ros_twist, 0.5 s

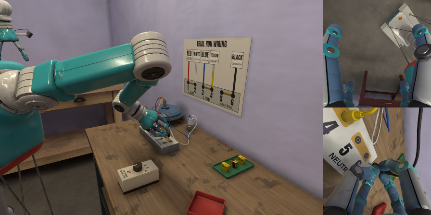R 294 -591 87, 21 -71 -67, -60 -64 49, 2, tips 0 -2 121, 13 0 122, 0 13 121, -6 0 123. L 397 137 371, 0 0 -100, 0 -100 0, 126, tips 0 73 123, 73 0 123, 0 -73 123, -73 0 123. Base. Camera -414 -681 443, 93 14 -33, 14 -99 -1

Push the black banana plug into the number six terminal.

right_twist: {linear: {x: 0.013, y: -0.004, z: -0.012}, angular: {x: -0.04, y: 0.04, z: 0.00}}
right_gripper: {position: 0.000}
right_thumb: {thumb_x: 0.000, thumb_y: 0.000, thumb_z: 0.000}
right_index: {index_x: 0.000, index_y: 0.000, index_z: 0.000}
right_middle: {middle_x: 0.000, middle_y: 0.000, middle_z: 0.000}
right_ring: {ring_x: 0.000, ring_y: 0.000, ring_z: 0.000}
left_twist: {linear: {x: 0.000, y: 0.000, z: 0.000}, angular: {x: 0.00, y: 0.00, z: 0.00}}
left_gripper: {position: 0.126}
left_thumb: {thumb_x: 0.000, thumb_y: 0.000, thumb_z: 0.000}
left_index: {index_x: 0.000, index_y: 0.000, index_z: 0.000}
left_middle: {middle_x: 0.000, middle_y: 0.000, middle_z: 0.000}
left_ring: {ring_x: 0.000, ring_y: 0.000, ring_z: 0.000}
cmd_vel: {linear: {x: 0.000, y: 0.000}, angular: {z: 0.000}}
